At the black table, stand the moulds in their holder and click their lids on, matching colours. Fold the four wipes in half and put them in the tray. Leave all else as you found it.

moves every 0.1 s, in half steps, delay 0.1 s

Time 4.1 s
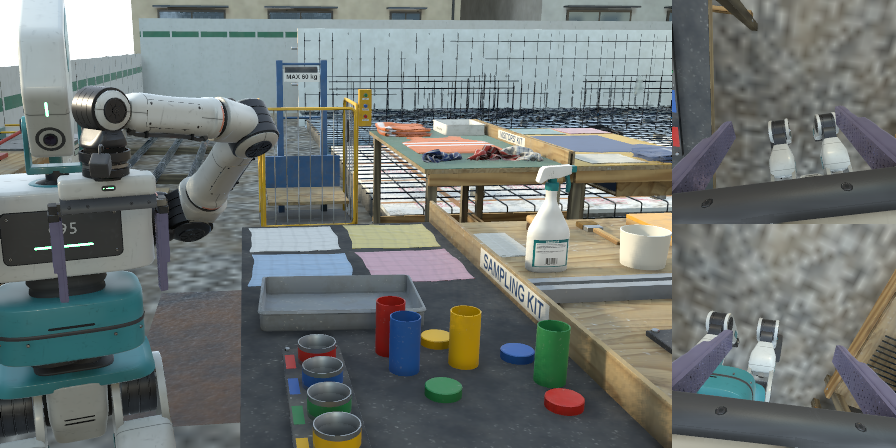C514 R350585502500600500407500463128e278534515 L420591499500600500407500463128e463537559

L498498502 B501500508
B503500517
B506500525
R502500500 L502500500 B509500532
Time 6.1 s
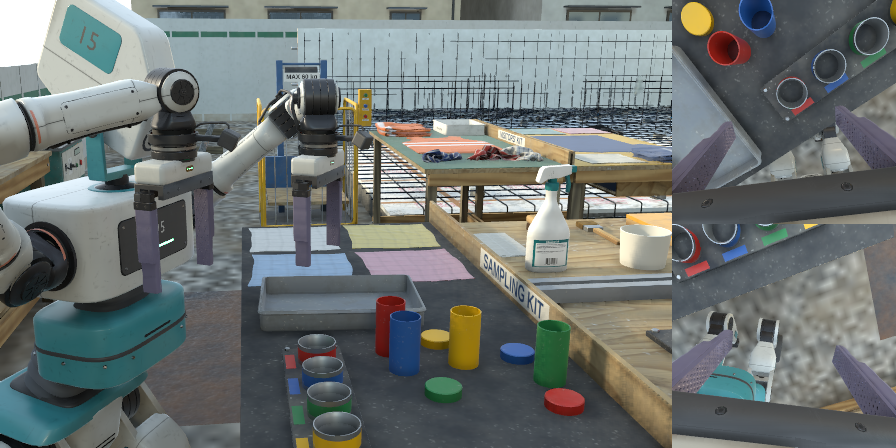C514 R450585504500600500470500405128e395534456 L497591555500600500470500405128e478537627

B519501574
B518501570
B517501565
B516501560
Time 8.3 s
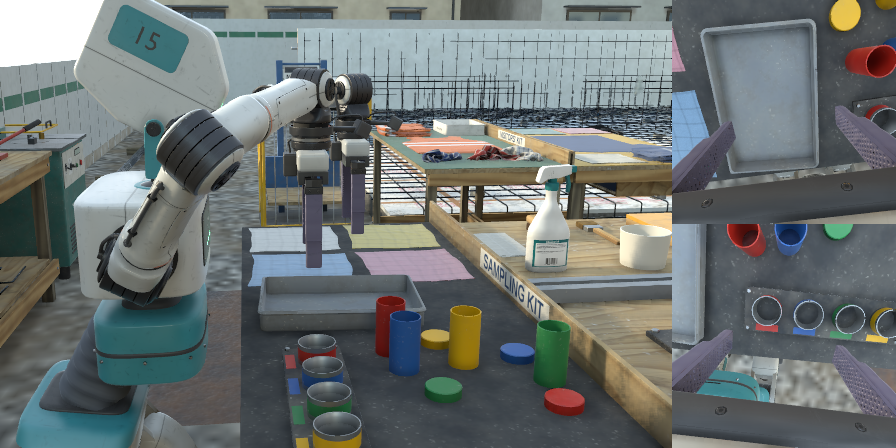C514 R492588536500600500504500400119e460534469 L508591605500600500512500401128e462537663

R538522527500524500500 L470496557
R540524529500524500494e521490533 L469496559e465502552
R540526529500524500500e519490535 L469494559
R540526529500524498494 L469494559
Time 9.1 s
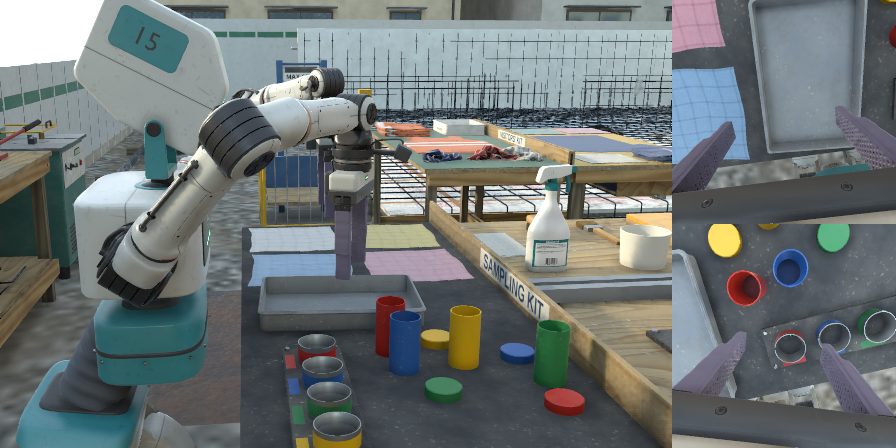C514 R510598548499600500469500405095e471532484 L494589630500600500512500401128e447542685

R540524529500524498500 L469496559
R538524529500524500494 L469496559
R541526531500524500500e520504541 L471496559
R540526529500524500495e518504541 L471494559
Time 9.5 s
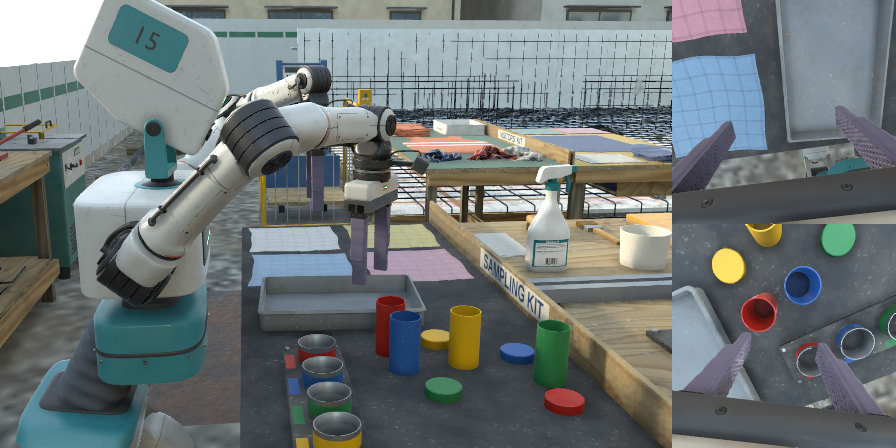C514 R517603554499600500454500411083e475533491 L488588641500600499512499401128e440545691

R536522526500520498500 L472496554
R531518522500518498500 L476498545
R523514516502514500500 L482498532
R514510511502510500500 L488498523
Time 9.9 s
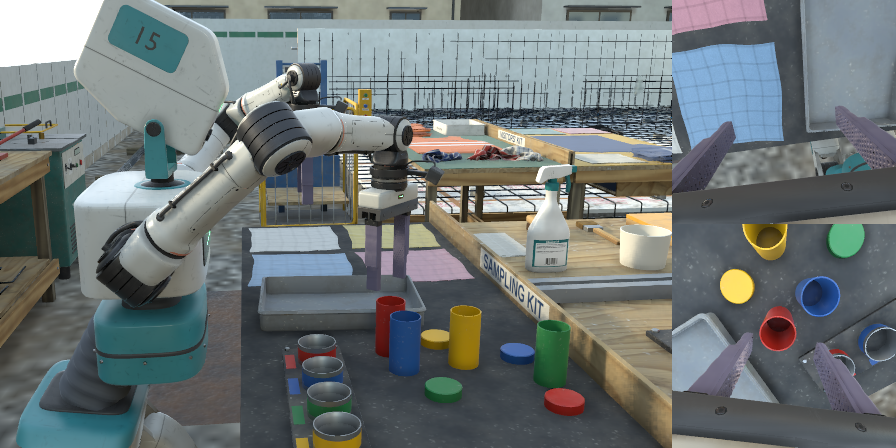C514 R525608560499600500440500420078e480535500 L482587653500600499512499401128e431551699

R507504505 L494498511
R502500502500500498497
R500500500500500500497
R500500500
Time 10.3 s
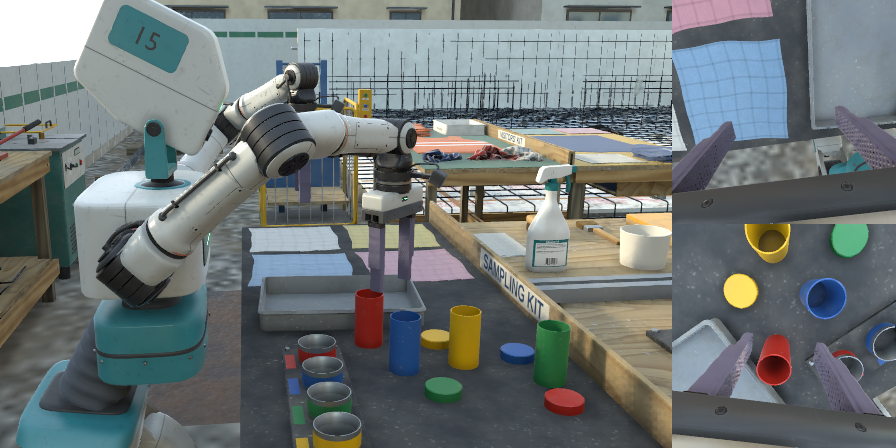C514 R526608560500600500438500421075e480535501 L482587654500600500512500401128e430552699

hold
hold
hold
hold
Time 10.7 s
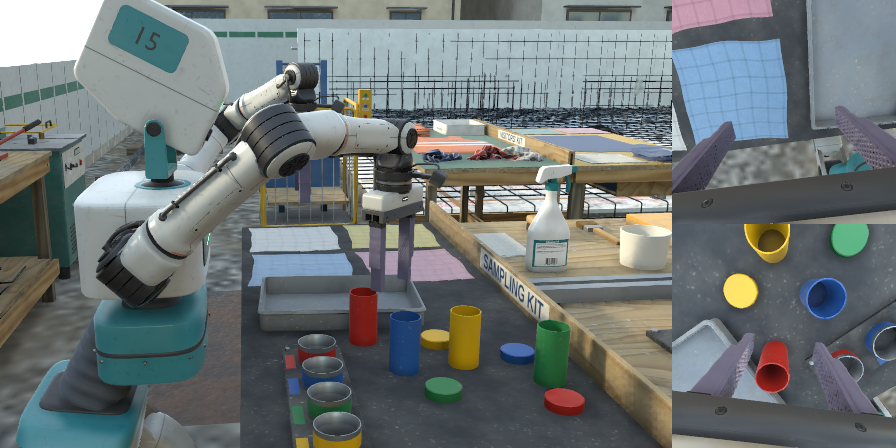C514 R526608560500600500438500421075e481535501 L482587654500600500512500401128e431552699

hold
R488500513
R474502525
R464504536
R461508540
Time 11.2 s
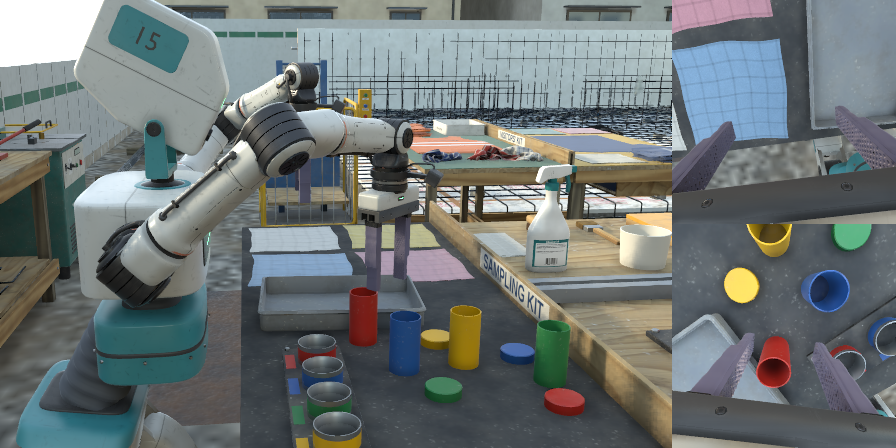C514 R522609564500600500438500421075e480534503 L482587654500600500512500401128e431552699

R467510537
R471512530e494490520
R480516520
R488520511
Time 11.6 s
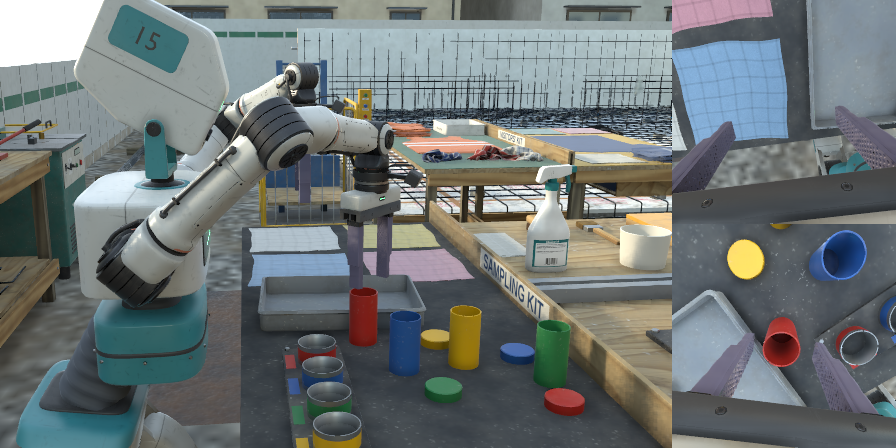C514 R515611571500600500438500421075e479532507 L482587654500600500512500401128e431552699

R497526505500500500500
R498534502
R500542500
R500548498
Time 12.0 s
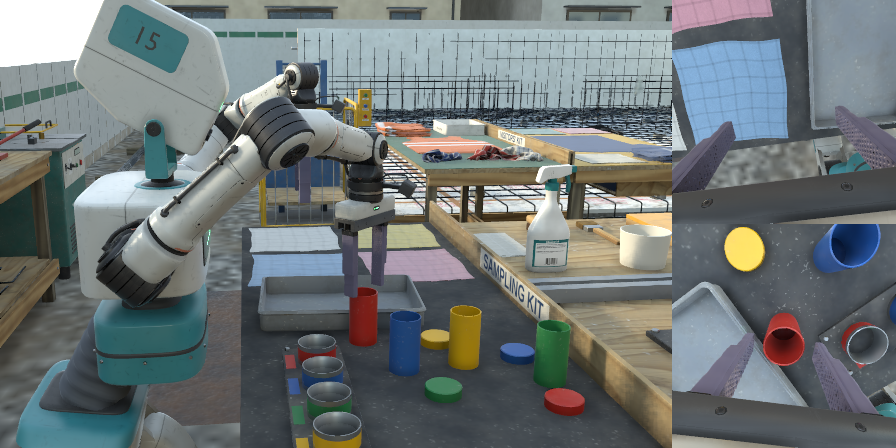C514 R514618573500600500438500421075e481534507 L482587654500600500512500401128e431552699

R500540498
R500528500
hold
R500504500
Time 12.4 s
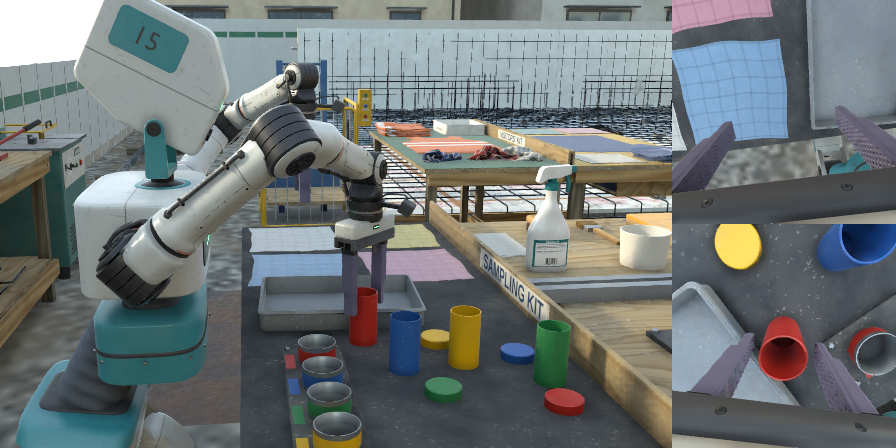C514 R514625572500600500438500421075e483537508 L482587654500600500512500401128e431552699

hold
hold
R500500500500500500497
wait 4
R500500500500500500497
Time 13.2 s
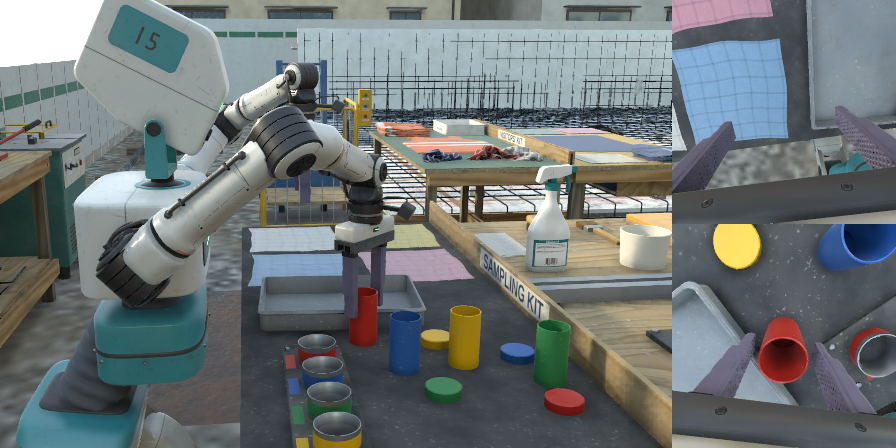C514 R514625572500600500438500421072e483537508 L482587654500600500512500401128e431552699

hold
R500500500500500500497
hold
R500500500500500500497
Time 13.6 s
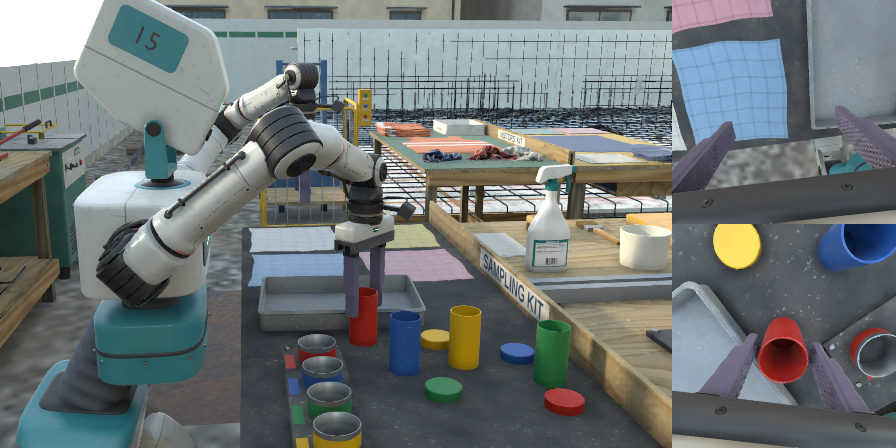C514 R514626572500600500438500421066e483537508 L482587654500600500512500401128e431552699

hold
R500500500500500500497
hold
R500500500500500500497
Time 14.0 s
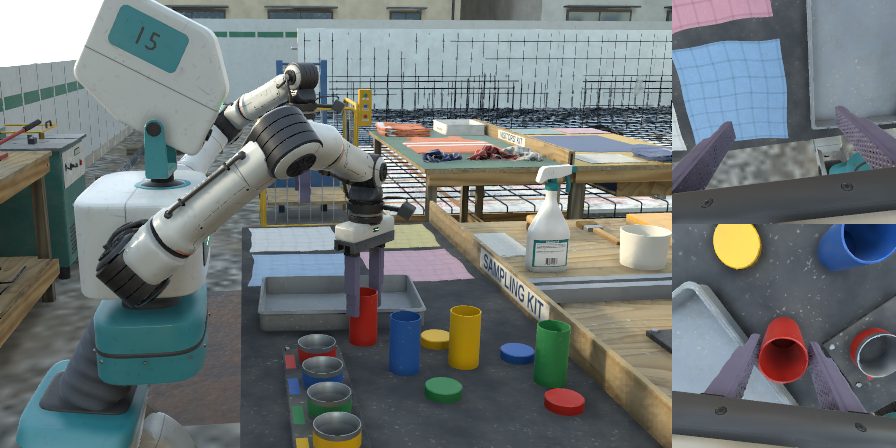C514 R514626572500600500438500421060e483537508 L482587654500600500512500401128e431552699

hold
R500500500500500500497
hold
R500500500500500500497
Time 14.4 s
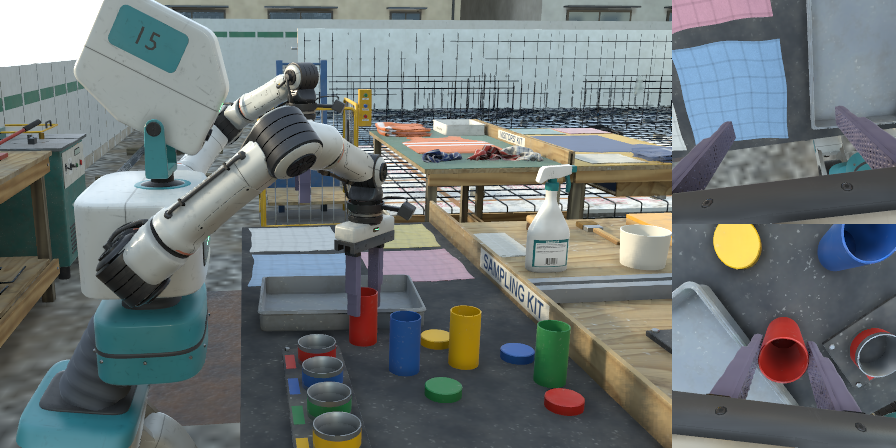C514 R514625572500600500438500421053e483537508 L482587654500600500512500401128e431552699

hold
R500500500500500500497
hold
R500500500500500500497
hold
R500500500500500500497
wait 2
R500488500
R500476500
R500464498e485484497
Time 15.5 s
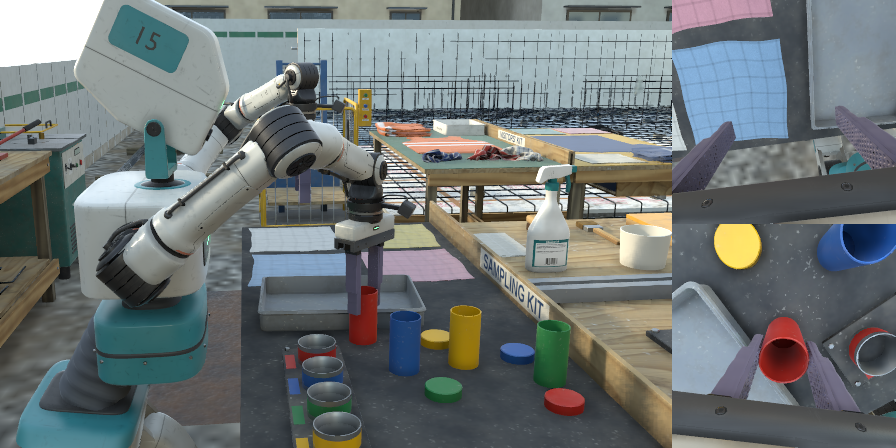C514 R514624572500600500438500421053e483536507 L482587654500600500512500401128e431552699

R497460496
R495460493
R492464491
R489470486
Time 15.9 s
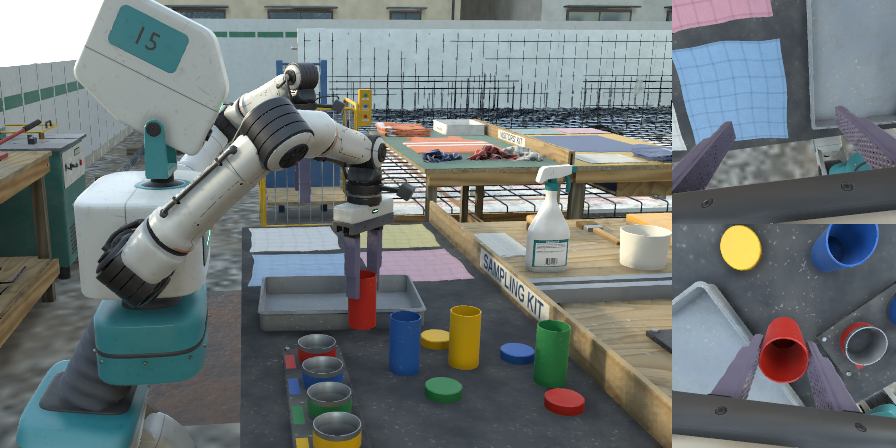C514 R513615571500600500438500421053e479533506 L482587654500600500512500401128e431552699

R486474482
R479480476500500500500
R473482469
R470484463
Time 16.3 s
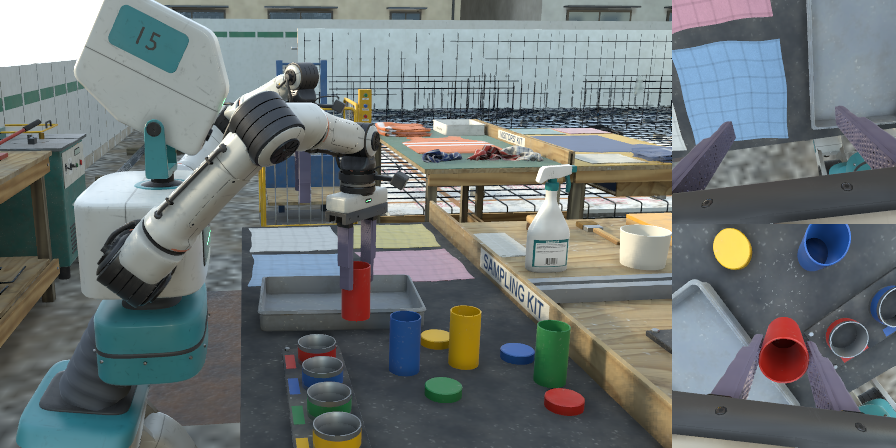C514 R509610566500600500438500421053e475530499 L482587654500600500512500401128e431552699

R470488461e472486461
R470494463
R471498465
R473502465
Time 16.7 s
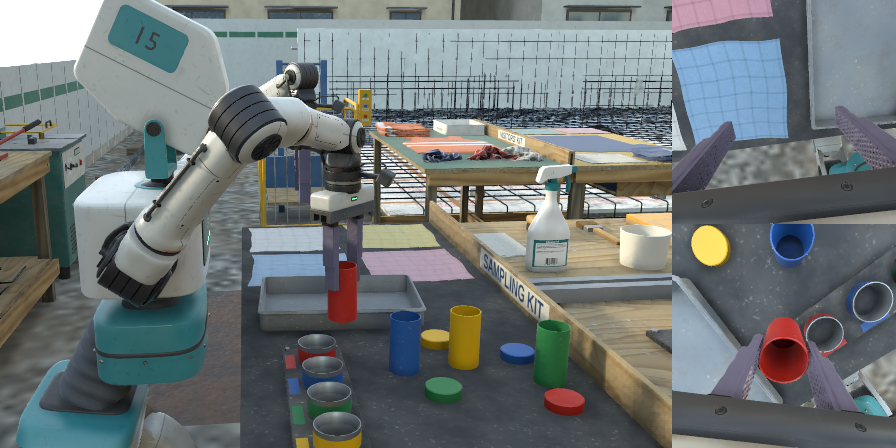C514 R503608558500600500438500421053e470528491 L482587654500600500512500401128e431552699

R473502467
R473504467e488510460
R473506467e495520456
R476508470
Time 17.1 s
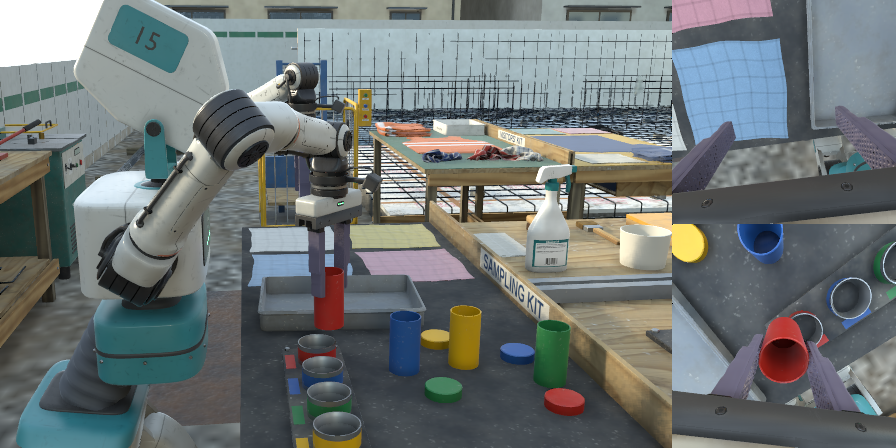C514 R497609550500600500438500421053e467531481 L482587654500600500512500401128e431552699

R478508474
R486506480
R491504487
hold
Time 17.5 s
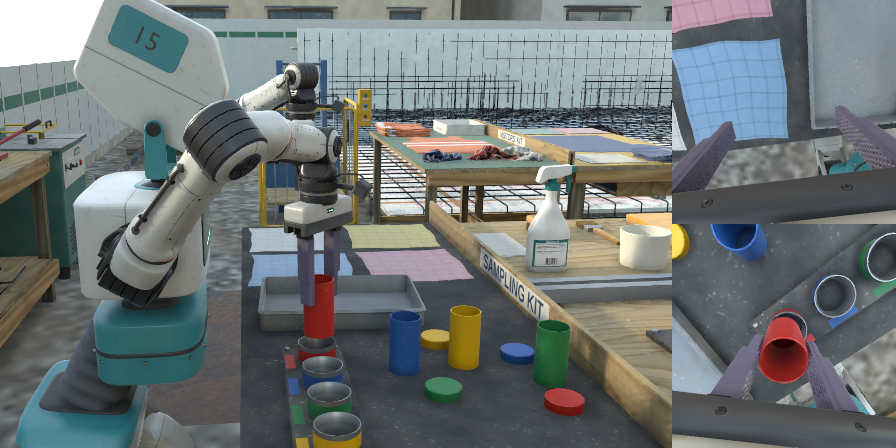C514 R493611546500600500438500421053e465532477 L482587654500600500512500401128e431552699

R498500498
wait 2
R500502500
R500504498
R499508496
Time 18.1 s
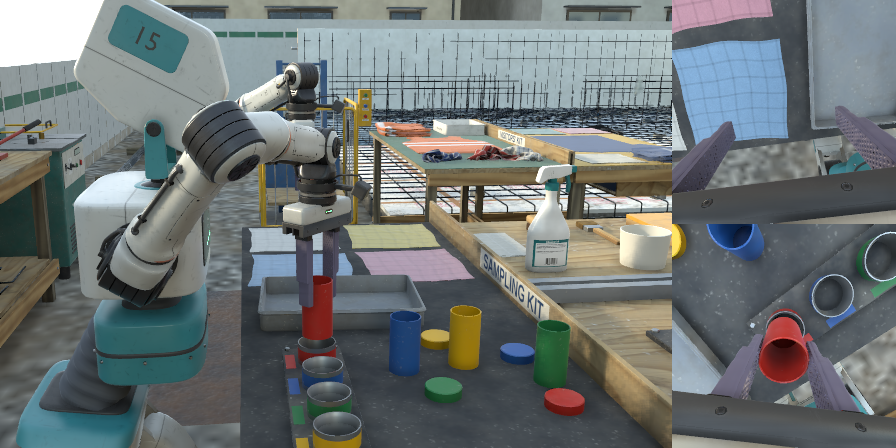C514 R493611546500600500438500421053e465532476 L482587654500600500512500401128e431552699

R499510496
R498510498
R498510500
R500510500
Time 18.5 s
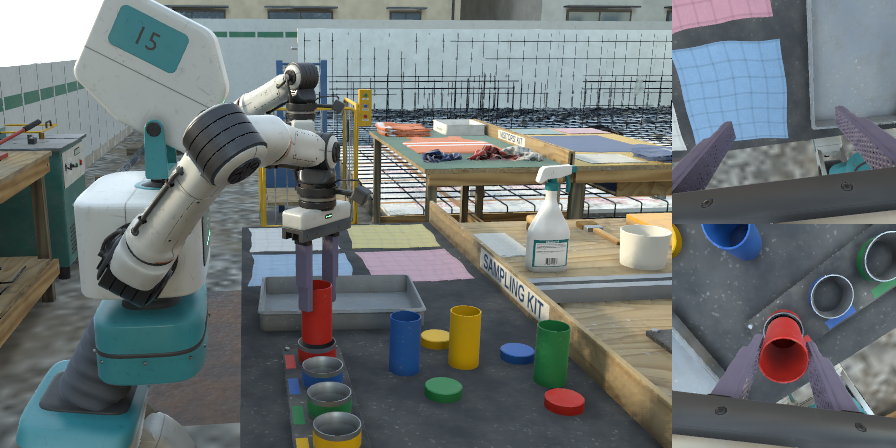C514 R493613545500600500438500421053e466533476 L482587654500600500512500401128e431552699

R502510500
R500510500
R500510500
R500510500
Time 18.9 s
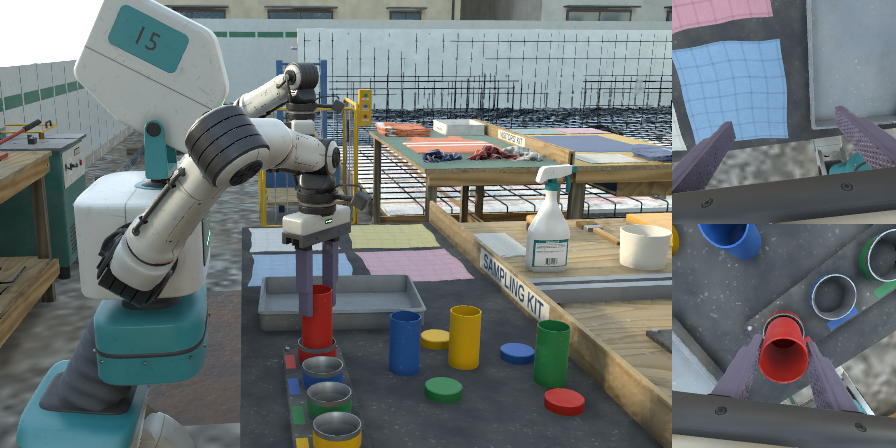C514 R493615545500600500438500421053e467534476 L482587654500600500512500401128e431552699

R500510500
R500512500
R500512500
R500510500
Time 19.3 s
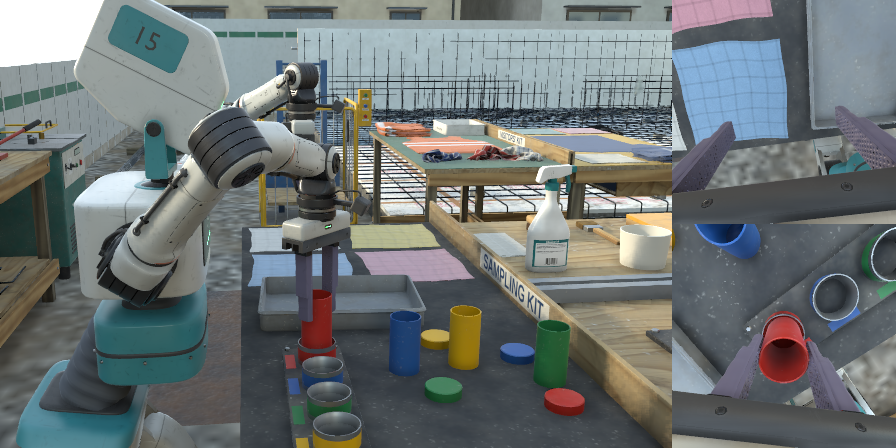C514 R493617545500600500438500421053e467534476 L482587654500600500512500401128e431552699

R500510500
R500510500
R500510500
R500510500
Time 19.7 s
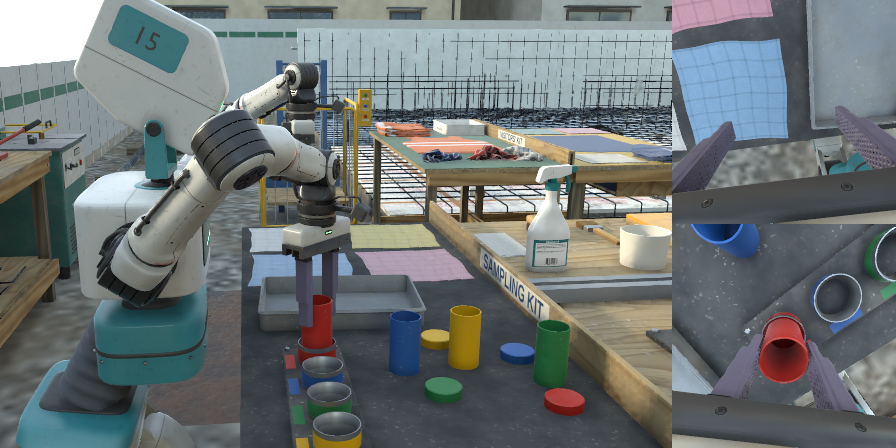C514 R493620545500600500438500421053e468535476 L482587654500600500512500401128e431552699

R500510500e498498502
R500510500e498496502
R500510500
R500512500
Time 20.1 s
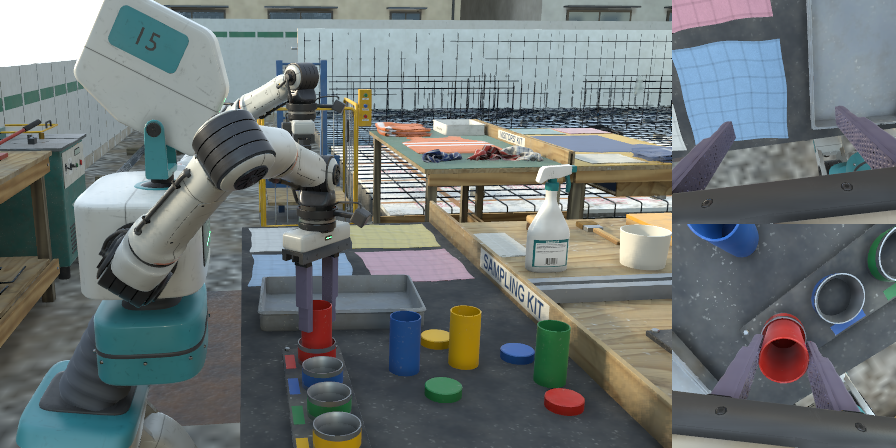C514 R493622545500600500438500421053e468535477 L482587654500600500512500401128e431552699

R500512500
R500500500
hold
hold
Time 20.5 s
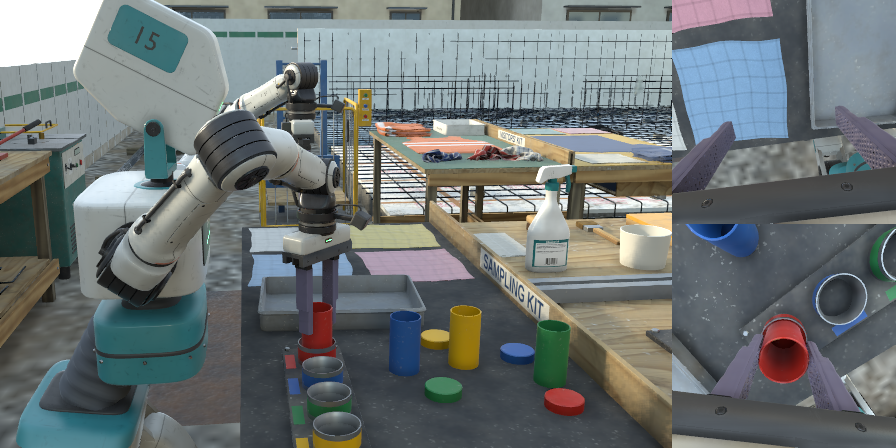C514 R493623545500600500438500421053e469535477 L482587654500600500512500401128e431552699

hold
R500500500500500500497
hold
R500500500500500500523
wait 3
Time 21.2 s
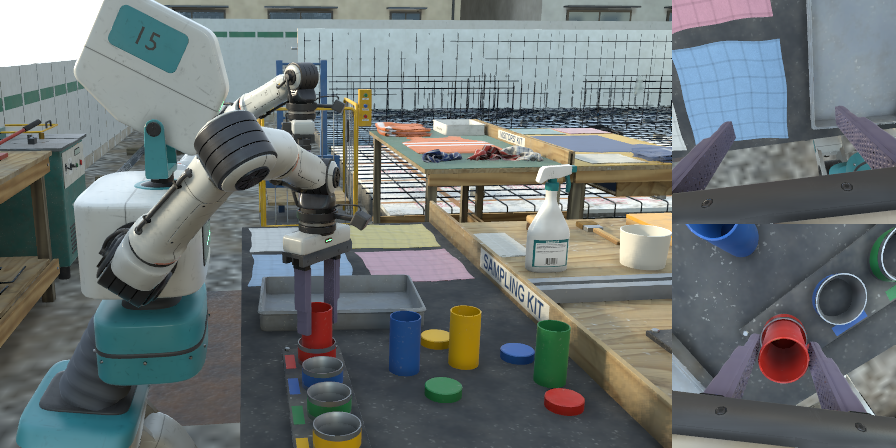C514 R493623545500600500438500421076e469535477 L482587654500600500512500401128e431552699

hold
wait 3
R498486500
R498470500
R500456500
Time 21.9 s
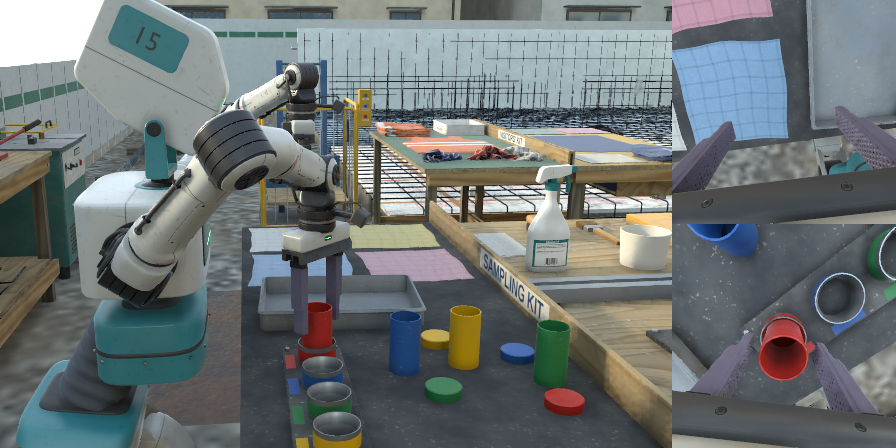C514 R493620545500600500438500421076e468535476 L482587654500600500512500401128e431552699

R500450500
R500454500
R502460500500498500500e488490500
R508472498500490500500e494494501
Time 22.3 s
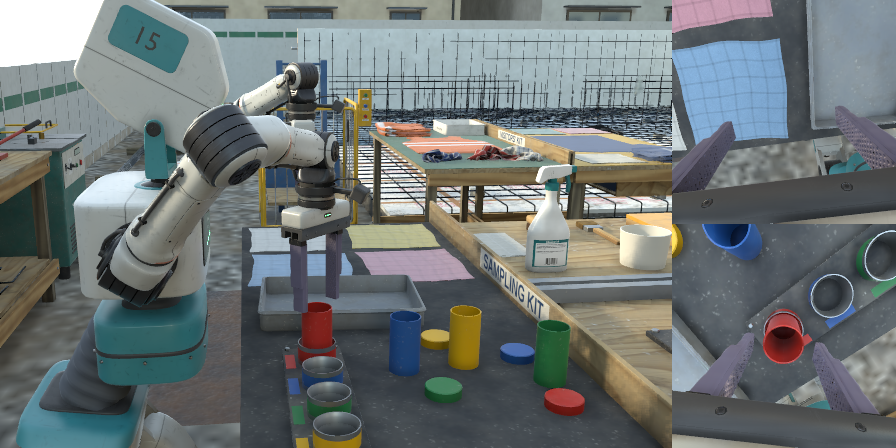C514 R493610545500600500439500421076e465533475 L482587654500600500512500401128e431552699

R516482499500482502500e505502503
R532490496500476502500
R546492495500474500500
R554492495500474498500
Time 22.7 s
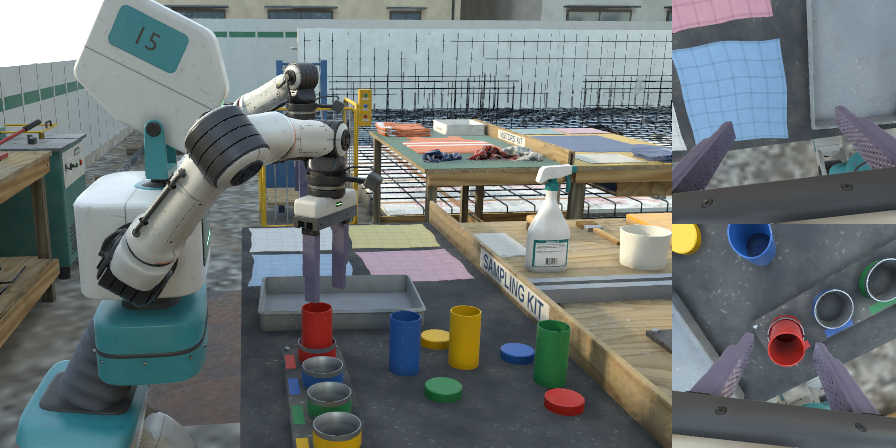C514 R499607544499600500452500412076e468535476 L482587654500600500512500401128e431552699

R556494495500474498500
R554498493500472500500
R552500494500472500500e521510514
R548502497500474500500
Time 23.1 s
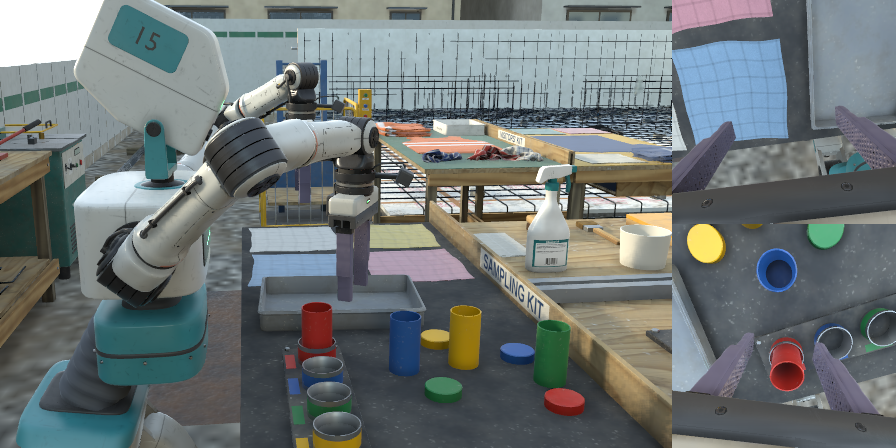C514 R511606543499600500472500404076e473538478 L482587654500600500512500401128e431552699

R544504497500474498500
R544506495500474498500
R544508495500474498500
R544512497500474500500
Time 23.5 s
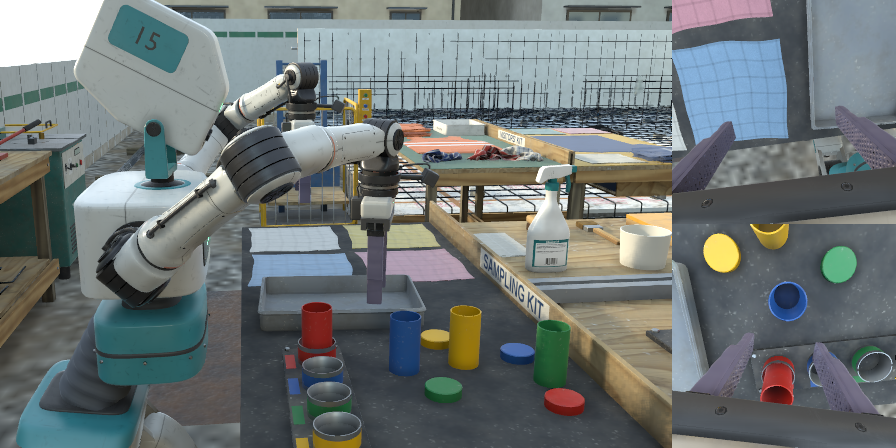C514 R521607542500600500491500400076e478541481 L482587654500600500512500401128e431552699

R542514498500474500500
R538514497500478498500
R530512496500482498500
R522508498500488500500
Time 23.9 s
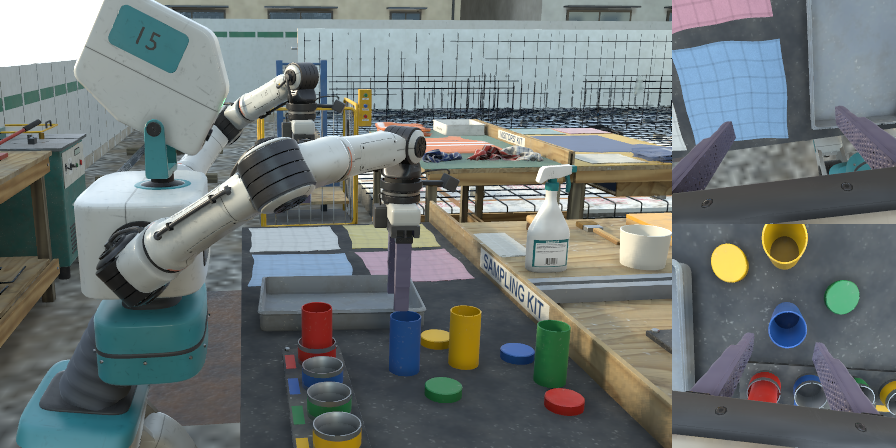C514 R529610542500600500508500400076e482545483 L482587654500600500512500401128e431552699

R514506499500492500500e504500507
hold
R502500500
hold
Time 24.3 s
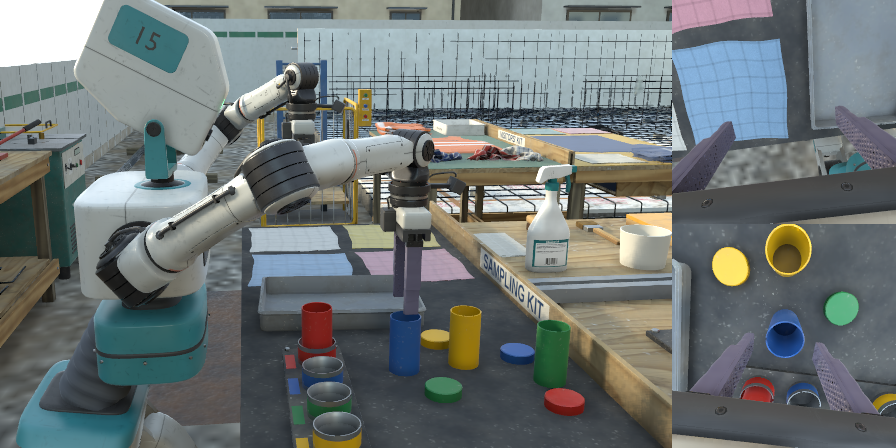C514 R531611541500600500512500401076e482545484 L482587654500600500512500401128e431552699

hold
R500514500
R500526500
R500536500
R500538500
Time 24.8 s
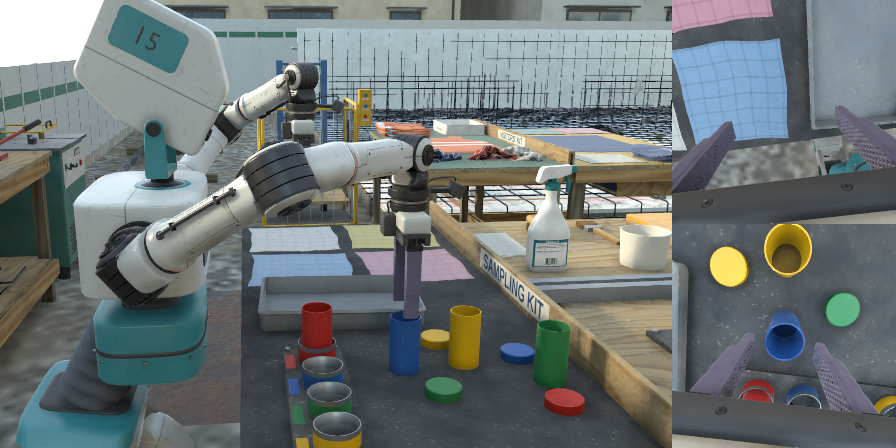C514 R531615542500600500512500401076e483547484 L482587654500600500512500401128e431552699

R502540500
R502538500
R500532500
R500524500
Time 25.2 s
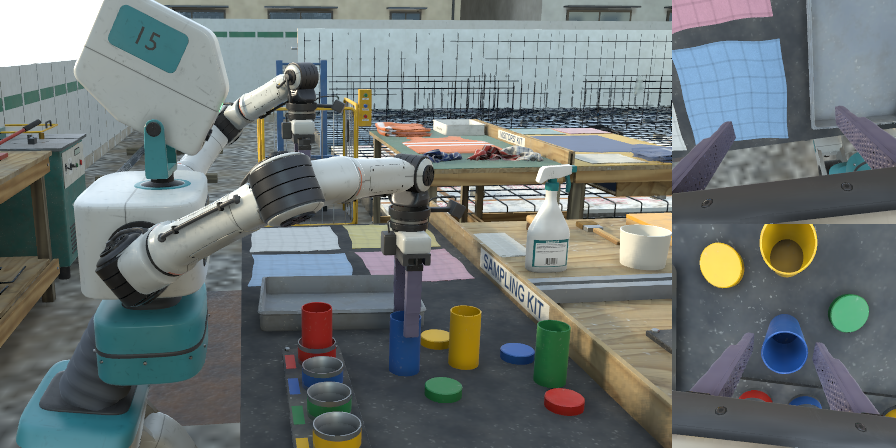C514 R531623541500600500512500401076e485550483 L482587654500600500512500401128e431552699

R500514500
R500506500
hold
hold
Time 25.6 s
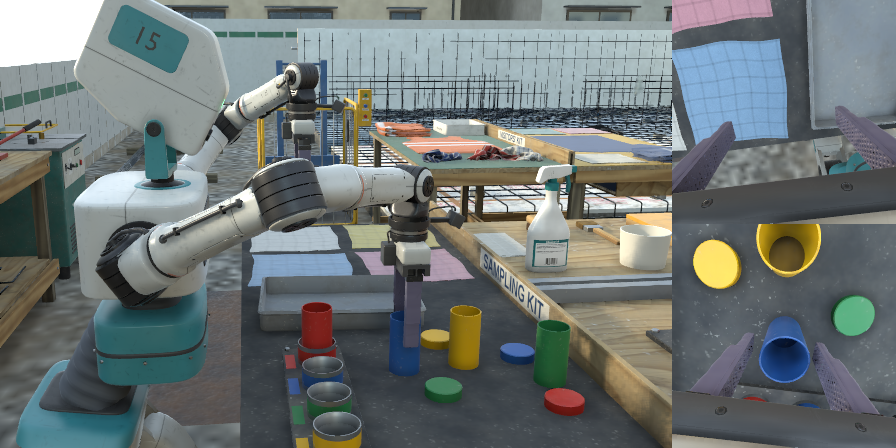C514 R531626541500600500512500401076e485551483 L482587654500600500512500401128e431552699

R500498500500498498497
hold
R500500500500500500500
R500500500500500500497
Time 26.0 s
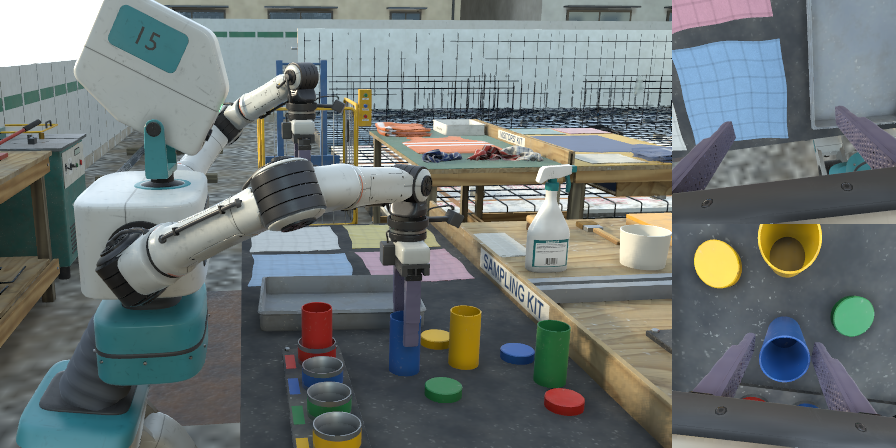C514 R531625541501600500513500401073e485550482 L482587654500600500512500401128e431552699

R500500500500500500500
R500500500500500500497
hold
R500500500500500500497
